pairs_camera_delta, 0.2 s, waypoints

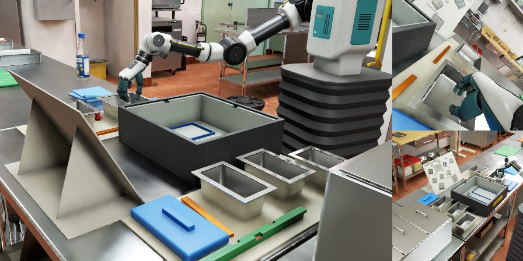R -245 -126 1494, -3 94 35, -75 21 -62, 30, tips 15 25 125, 23 70 126, 6 69 125, -10 40 66, -22 39 60. Base. Camera 1395, 4 -94 -35

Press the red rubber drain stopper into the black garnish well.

position x=+9 y=+1 z=+10 rotation rx=+0.0 ry=+0.1 rz=+0.3 grip=+1 thumb thumb_x=+0 thumb_y=+0 thumb_z=+0 index index_x=+0 index_y=+0 index_z=+0 middle middle_x=+0 middle_y=+0 middle_z=+0 ring ring_x=+0 ring_y=+0 ring_z=-1 little little_x=+0 little_y=+0 little_z=+0
